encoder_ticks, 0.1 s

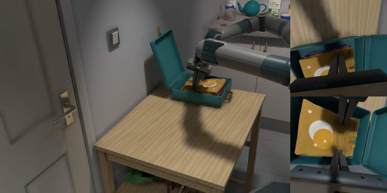R joints 76 75 -84 115 -103 72 -36, 553 -434 73, 25 7 -97, 95 -21 23, 4. L joints 96 -21 -110 66 94 -61 -15, 581 -307 73, 20 -17 -97, 95 -21 23, 4. Torso joints 633. Base. Camera 401 1249 858, 26 -84 -47, -96 -26 -7
2916,2898,1095,3360,876,2862,1634,4,3145,1807,792,2795,3112,1350,1874,4,633,0,0,2048

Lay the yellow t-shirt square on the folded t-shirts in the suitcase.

2915,2889,1095,3344,876,2860,1628,7,3138,1805,792,2776,3112,1350,1858,7,632,0,0,2048
